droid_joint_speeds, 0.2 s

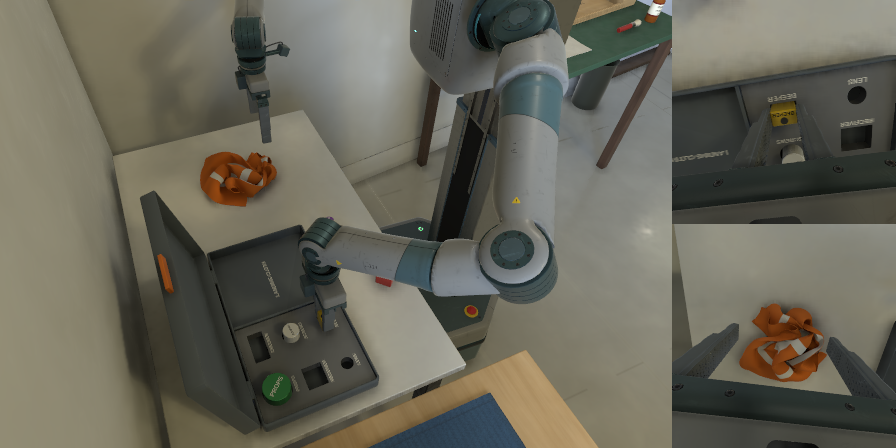R joints 71 44 -87 120 -108 88 -104, 501 -193 168, 0 0 -100, -1 100 0, 128. L joints 57 60 -85 106 67 -72 53, 507 371 49, 0 0 -100, -5 100 0, 35. Torso joints 803. Base. Camera 680 922 1005, -22 -63 -75, -94 33 1

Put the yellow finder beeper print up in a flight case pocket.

[0.00, 0.00, 0.00, 0.00, 0.00, 0.00, 0.00, 0.00, -0.04, -0.02, -0.01, -0.04, -0.03, 0.04, -0.01, 1.00, 0.000, 0.000, 0.000, 0.00]
